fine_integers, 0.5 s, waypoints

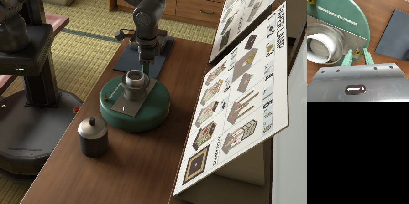R 325 569 98, 0 0 -100, -99 -12 0, 33. Camera 1293 582 849, -74 2 -68, -2 100 5
32548,56919,9815,23432,-20863,-17,3285

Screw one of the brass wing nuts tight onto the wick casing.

32589,56888,9213,23451,-20883,-32,2358
